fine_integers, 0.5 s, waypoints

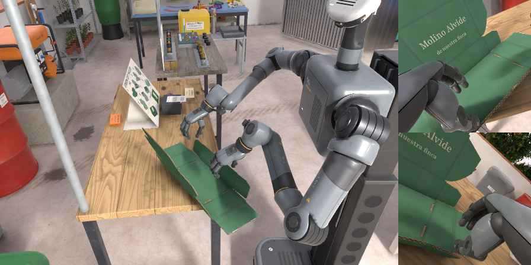R 546 -256 907, 12 5 -99, 94 32 13, 28, tips 17 26 123, 25 68 124, 6 72 124, -15 71 121. L 409 -31 908, 3 -26 -97, -96 -28 5, 57, tips 17 -10 124, 27 -83 124, 6 -83 125, -16 -84 121. Base. Camera 451 849 1655, 5 -83 -55, -100 -4 -3
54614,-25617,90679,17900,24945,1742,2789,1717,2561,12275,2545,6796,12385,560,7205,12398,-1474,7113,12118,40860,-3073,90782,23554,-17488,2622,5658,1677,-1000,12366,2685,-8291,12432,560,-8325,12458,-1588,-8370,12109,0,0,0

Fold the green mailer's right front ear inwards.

54588,-25692,90720,17876,24915,1754,3059,1641,2316,12329,2535,7084,12471,560,6978,12375,-1505,7058,12120,40777,-6159,83211,23707,-17530,1864,5667,1706,-1022,12294,2668,-8306,12432,560,-8338,12461,-1565,-8418,12109,-6,2,0
